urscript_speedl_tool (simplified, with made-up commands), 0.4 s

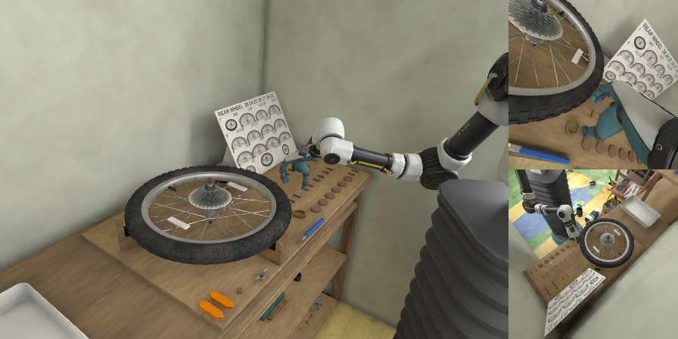R 155 557 1022, 5 100 2, -73 3 68, 55, tips 15 12 125, 24 82 125, 6 82 125, -10 40 66, -21 39 60. Base. Camera 1477, 2 45 89, 100 -4 0

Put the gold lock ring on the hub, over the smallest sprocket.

speedl(in_tool([-0.035, -0.035, 0.163, -0.08, 0.10, 0.08]), a=5)
rq_move(108)
set_thumb([0.000, 0.000, 0.000])
set_index([0.000, 0.000, 0.000])
set_middle([0.000, 0.000, 0.000])
set_ring([0.000, 0.000, 0.000])
set_little([0.000, 0.000, 0.000])
set_base([0.000, 0.000, 0.000])
